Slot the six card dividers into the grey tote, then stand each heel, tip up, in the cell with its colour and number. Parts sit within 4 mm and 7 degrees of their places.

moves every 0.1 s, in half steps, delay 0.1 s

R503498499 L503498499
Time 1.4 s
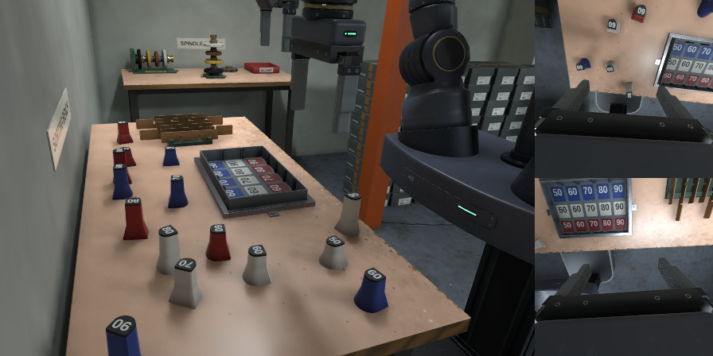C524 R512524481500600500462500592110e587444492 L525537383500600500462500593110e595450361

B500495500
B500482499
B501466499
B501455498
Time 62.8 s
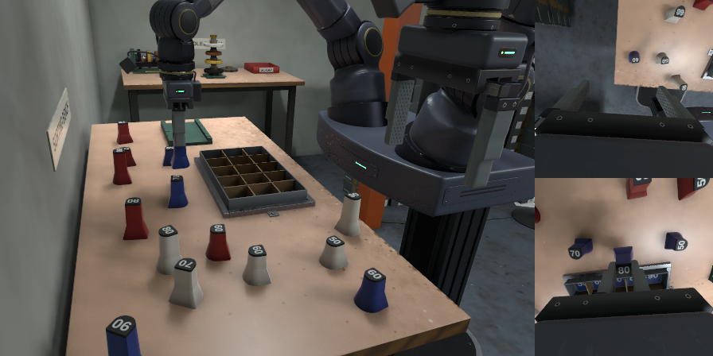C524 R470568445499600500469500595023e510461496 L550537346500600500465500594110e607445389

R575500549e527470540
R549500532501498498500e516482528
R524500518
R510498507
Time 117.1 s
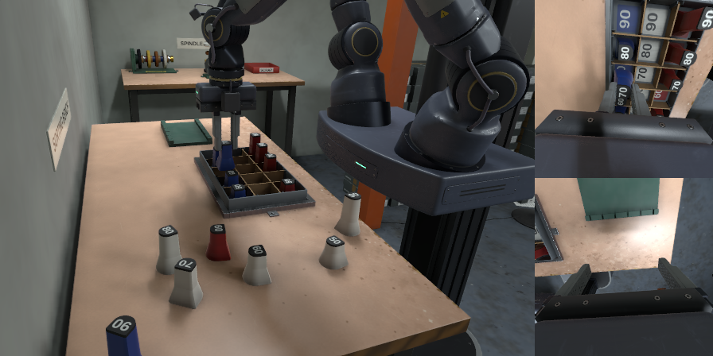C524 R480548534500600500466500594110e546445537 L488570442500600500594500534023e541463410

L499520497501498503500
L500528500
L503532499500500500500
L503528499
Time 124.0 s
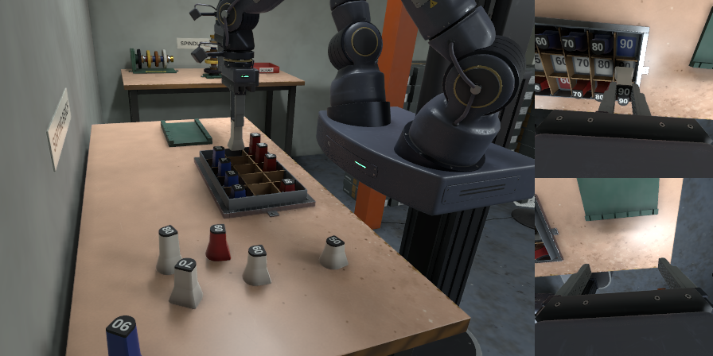C524 R480548534500600500466500594110e546445537 L492566471500600500466500594023e546461437

hold
L501498498
hold
L501504498
L499510497501498498500
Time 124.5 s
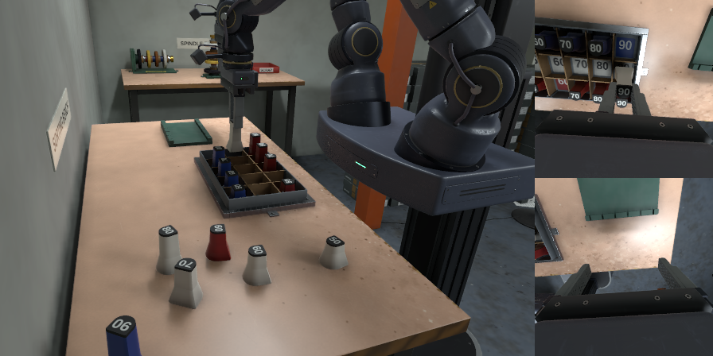C524 R480548534500600500466500594110e546445537 L491566471499600500466500594023e546461437

L499520497
L501526498
L503530499
L503528499
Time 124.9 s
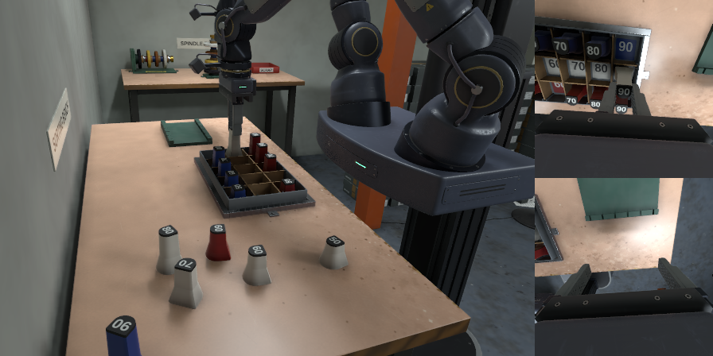C524 R480548534500600500466500594110e546445537 L491572470501600500465500594023e543464438

L503520499
L503512499500500500510
L503504499
hold
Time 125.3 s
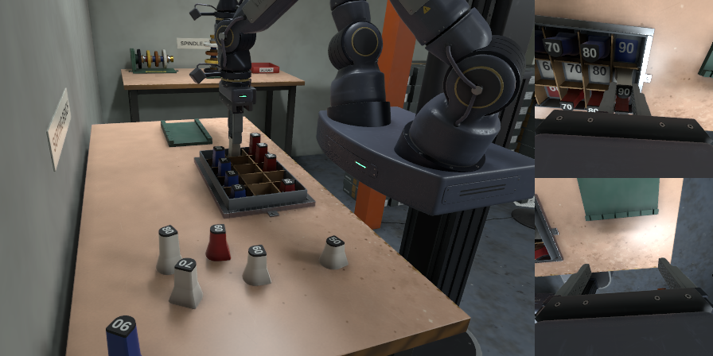C524 R480548534500600500466500594110e546445537 L491576470501600500465500594023e541466439

hold
hold
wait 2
L501490498
L501478498
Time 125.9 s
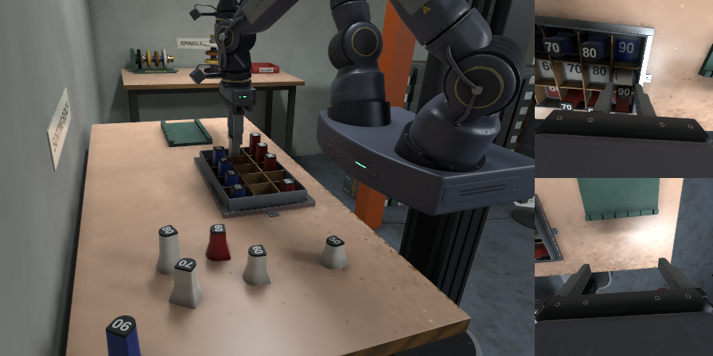C524 R480548534500600500466500594110e546445537 L491576470501600500465500594033e541466439

L503466499
L504462495500498500509
L502472480500492500500
L501488456500482500500
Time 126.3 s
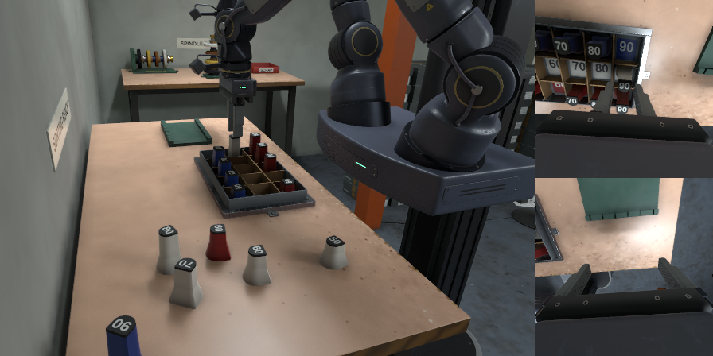C524 R480548534500600500466500594110e546445537 L491570470500600500465500594033e544463438

L500496427500468500500
L501498402500456500500
L502498385499450502500
L502498379499448502500
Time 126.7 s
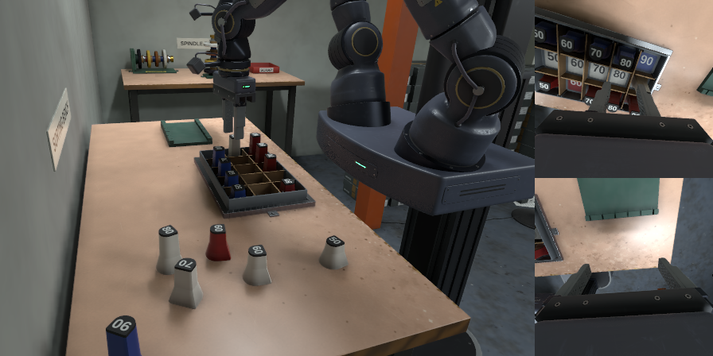C524 R480548534500600500466500594110e546445537 L491568456500600500445500584042e546460431

L502498381500448500500
L500500379500446500500
L501502383500448500500
L502504381498448499500
